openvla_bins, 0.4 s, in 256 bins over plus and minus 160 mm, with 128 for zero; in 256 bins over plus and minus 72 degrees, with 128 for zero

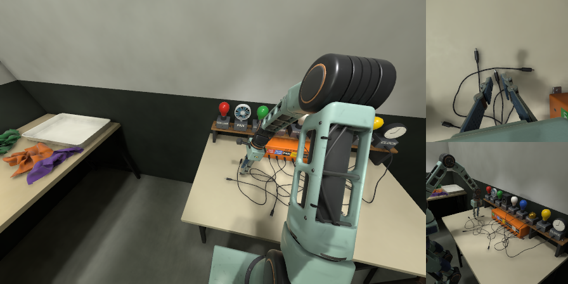R 172 143 777, -17 71 68, 6 -68 73, 26. Base. Camera 1512, 0 -73 -68

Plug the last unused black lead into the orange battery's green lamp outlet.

128 145 146 128 128 128 48 128 128 128
